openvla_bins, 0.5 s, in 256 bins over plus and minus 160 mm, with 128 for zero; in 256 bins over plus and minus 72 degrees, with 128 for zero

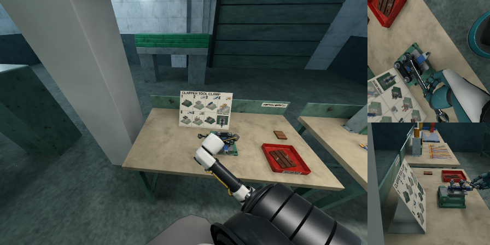R 162 91 724, -2 -42 91, 29 86 41, 0, tips 24 50 118, 28 69 125, 8 58 121, -10 40 67, -22 39 59. Base. Camera 1568, 0 -76 -65

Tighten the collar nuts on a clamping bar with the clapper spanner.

136 128 132 128 128 128 0 128 128 128 128 128 128 128 128 128 128 128 128 128 128 128 128 128 128
